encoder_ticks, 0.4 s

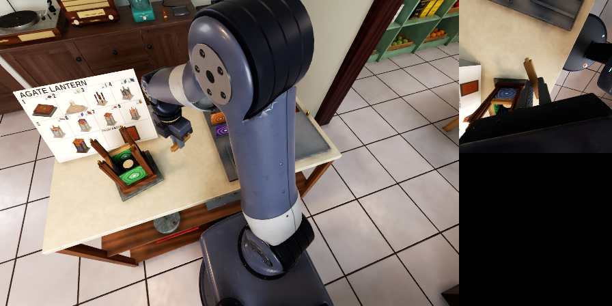R joints -23 26 96 1 59 77, 431 160 219, 0 2 -100, -83 -56 -1, 13. Torso joints 535. Base. Camera 7 131 757, 52 -18 -84, -33 -94 0
1792,2338,3135,2065,2715,2929,13,535,0,0,2048

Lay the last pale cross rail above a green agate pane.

1675,2382,2986,2075,2816,3152,0,535,0,0,2048
